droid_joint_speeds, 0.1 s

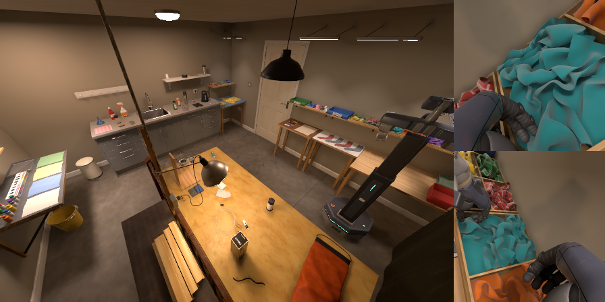R joints 7 86 -39 67 57 -96 2, 592 -11 598, 0 0 -100, 74 67 0, 40, tips 15 19 124, 21 75 125, 4 74 125, -12 75 122, -27 77 109. L joints -2 48 15 81 -4 -91 -13, 626 249 403, 0 -1 -100, -100 0 0, 24, tips 15 -27 124, 24 -66 125, 6 -66 126, -10 -40 66, -22 -39 59. Torso joints 791. Base. Camera -1968 130 1327, 49 63 -60, 79 -62 0

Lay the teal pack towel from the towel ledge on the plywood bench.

[0.00, 0.00, 0.00, 0.00, 0.00, 0.00, 0.00, 0.58, 0.000, 0.000, 0.000, 0.000, 0.000, 0.000, 0.000, 0.000, 0.000, 0.000, 0.000, 0.000, 0.000, 0.000, 0.000, -0.01, -0.04, 0.00, 0.09, 0.00, -0.05, 0.00, 0.83, -0.002, -0.063, -0.002, -0.001, 0.052, 0.000, 0.000, 0.062, -0.001, 0.000, 0.000, 0.000, 0.000, 0.000, 0.000, 0.000, 0.000, 0.000, 0.00]
